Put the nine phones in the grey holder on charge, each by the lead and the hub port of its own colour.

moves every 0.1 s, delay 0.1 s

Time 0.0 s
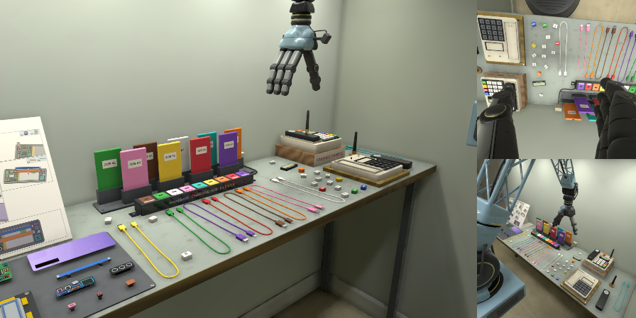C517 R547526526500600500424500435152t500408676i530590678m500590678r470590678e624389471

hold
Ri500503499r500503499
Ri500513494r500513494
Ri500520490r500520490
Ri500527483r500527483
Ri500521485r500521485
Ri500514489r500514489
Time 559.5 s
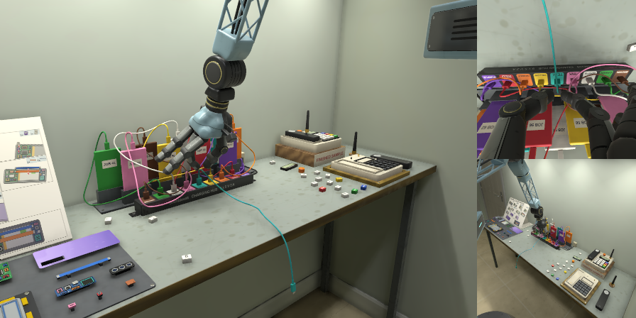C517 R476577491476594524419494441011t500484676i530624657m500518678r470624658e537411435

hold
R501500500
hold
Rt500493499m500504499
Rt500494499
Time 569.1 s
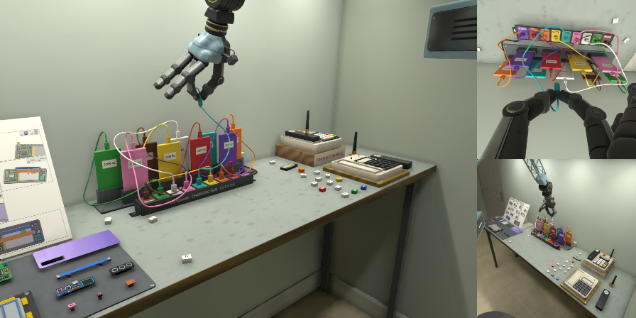C517 R474532512473593524426496433000t500489675i530624657m500513678r470624657e555384436

R508539546
R510535535
R510529526
R507518514
R503507505501500501500
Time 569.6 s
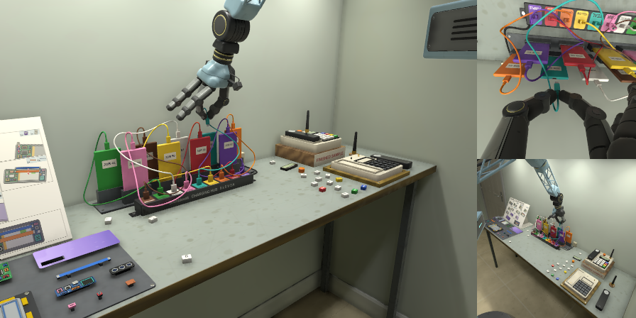C517 R477550532472593524426495433000t500489675i530624657m500513678r470624657e556403455

hold
hold
hold
hold
R501503500501499502500
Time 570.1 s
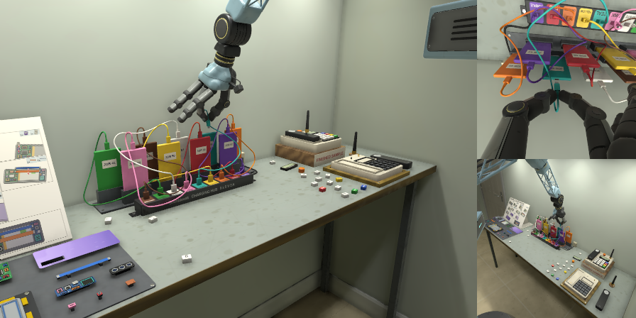C517 R478550532472593525426495433000t500489675i530624657m500513678r470625657e556405456

R500506500501498503500
R501508502501498504500
R500506502502498504500
R500503501501499503500
hold
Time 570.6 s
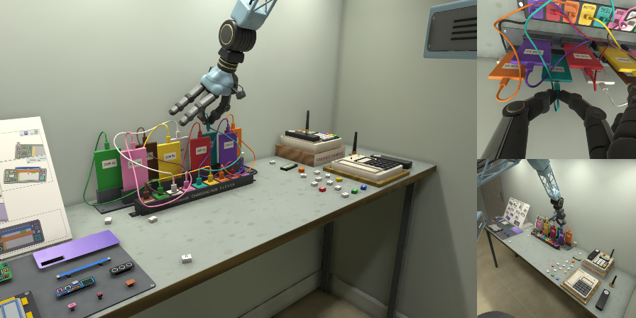C517 R477553533466590526428493431000t500489675i530624657m500513678r470625657e559406460

hold
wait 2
R500501500
R499503500500501500500
R498503501
R498502501
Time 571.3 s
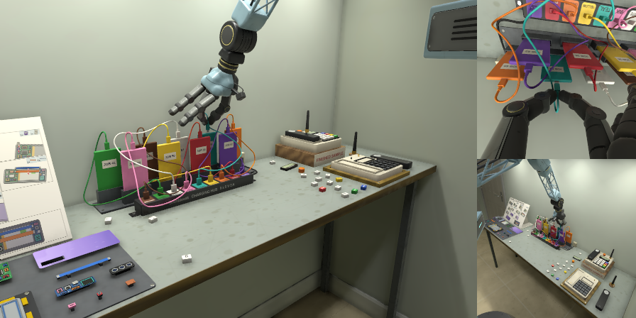C517 R477554533466590526428492431000t500489675i530624657m500513678r470625657e560407461

R500502501
R501503500
R501504500
R501504500
R501504500
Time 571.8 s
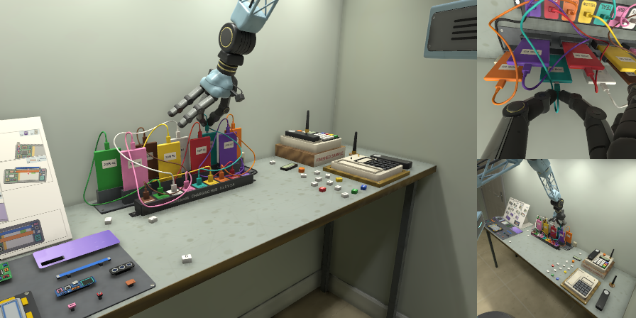C517 R477555533466590526428492432000t500489675i530624657m500513678r470625657e559408461

Rt500500499m500493498r500503497
R501503499500500500500t500501499
Rm500492497
Rt500503499m500492497r500503497
R500503500t500504499m500491497
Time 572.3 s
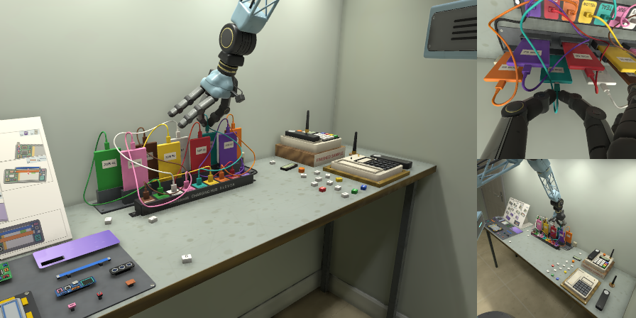C517 R477555533465590526428492432001t500488675i530624657m500512678r470625657e559408461

Rt500505499
R500505499501501498500
R500505499502502497500
R499506498
R500507499
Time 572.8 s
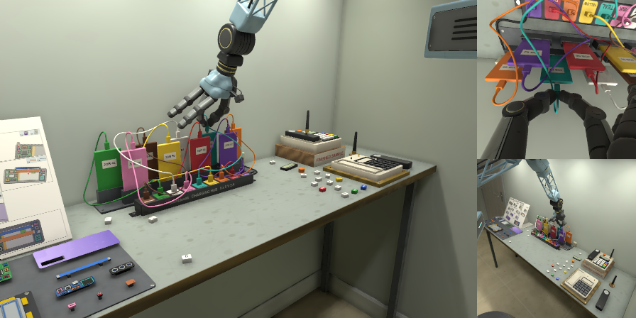C517 R477555533467590528427494432000t500489675i530624657m500512678r470626656e557408459

R501508500t500501499m500495498r500503497
Rt500502499m500492497
R500507499
Rt500504499
Rt500505499
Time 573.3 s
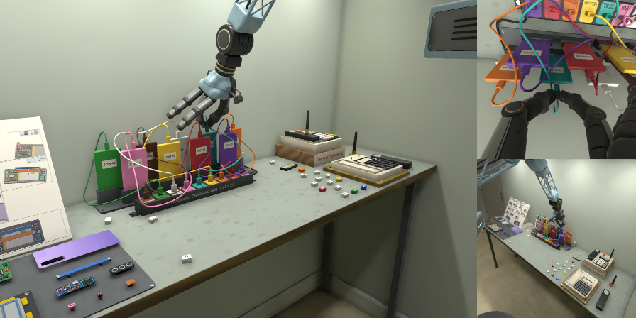C517 R476556533468590529426495433000t500488675i530624657m500512677r470627655e556408458

Rt500506499
hold
hold
R501508499501499500500
R501509499501499501500
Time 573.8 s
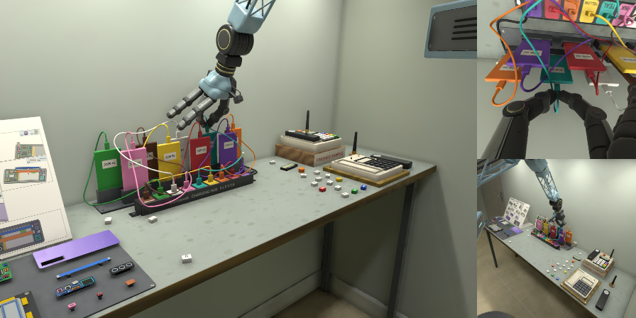C517 R477556533468590529426495433000t500489675i530624657m500513678r470627654e556408458

R501510499501499501500
R502511499
R501512498
hold
hold
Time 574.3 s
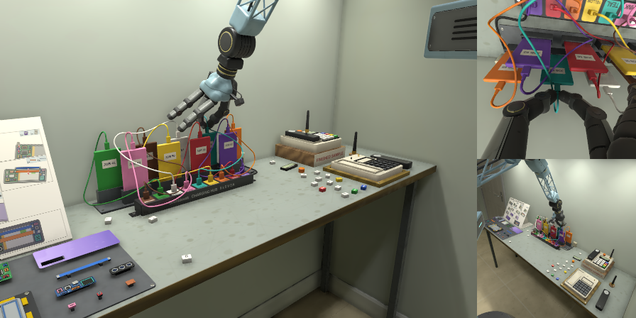C517 R477557533466589531427496432000t500489675i530624657m500513678r470627654e556408458

Rt500500499m500493498
hold
Rt500501498
Rm500494499
Rt500504499
Rt500505500
R501503499
R500499499
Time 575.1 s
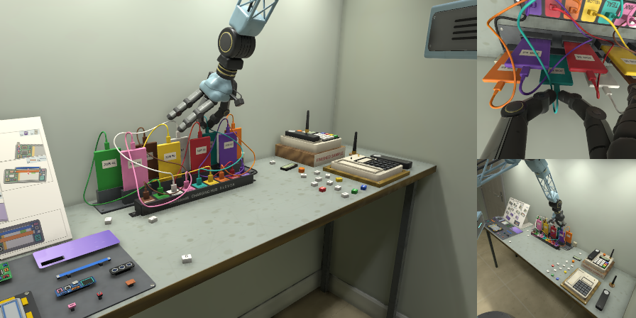C517 R477557533466589530427495432000t500488675i530624657m500512678r470627654e556409458

hold
R500500500t500502499m500493497
Rt500503498m500491496
Rt500504497
Rt500496498m500504499
hold
R500500500t500495498
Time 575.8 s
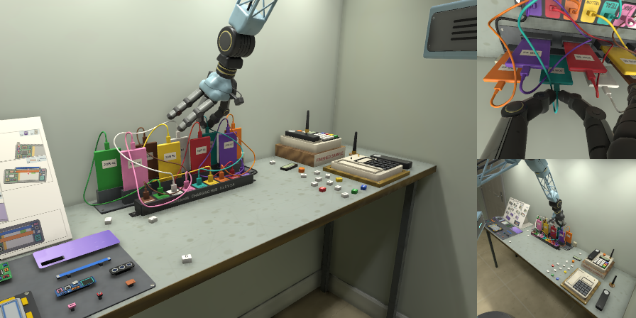C517 R477557532466589530427496432002t500487675i530624657m500512678r470627654e556408458

Rt500493499m500504499
Rt500490501m500505500
Rt500488503m500506501
Rt500489502m500507501
Rm500507501
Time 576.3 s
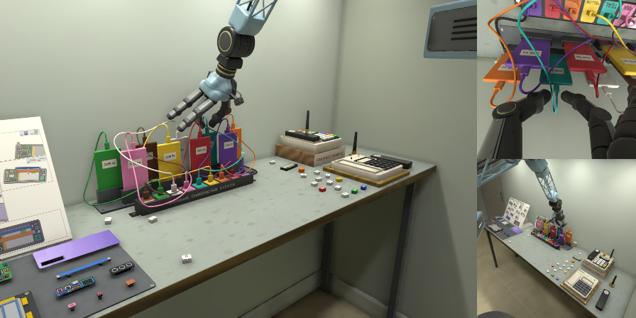C517 R476557532466589530427496432020t500476674i530624657m500519677r470627654e556408458

Rm500506501
Rm500505500
Rm500503500
hold
hold
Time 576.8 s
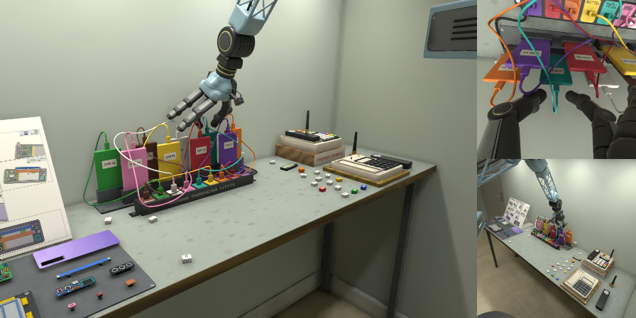C517 R476557532466589530427496432036t500469675i530624657m500528678r470627654e556408458

R502494498
R505489496
R507481494
R509477493
R509477492
R508480493
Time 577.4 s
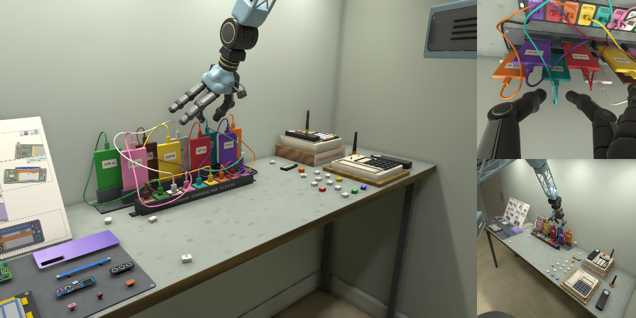C517 R479550530466589530427496432036t500469675i530624657m500528678r470627654e558401456

R505487496
hold
hold
hold
R505489495t500481500m500520500r500498502
